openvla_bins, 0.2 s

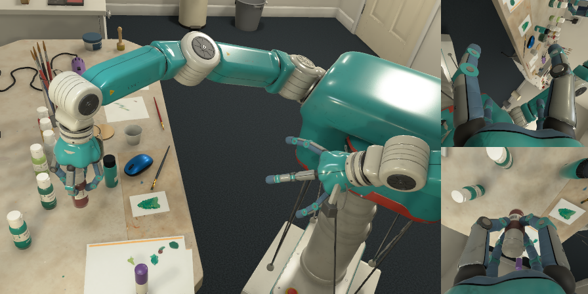R -295 77 816, -20 78 59, 98 18 8, 25, tips 0 -19 123, 20 0 123, 0 20 123, -18 0 122. L 149 59 777, -66 15 74, -74 2 -67, 126, tips 0 73 123, 73 0 123, 0 -73 123, -73 0 123. Camera 770, 11 -75 -65

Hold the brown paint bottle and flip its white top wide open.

151 110 115 126 141 138 19 128 131 125 124 128 122 128 124 122 132 128 122 116 133 131 148 110 121 255 128 128 128 128 128 128 128 128 128 128 128 128
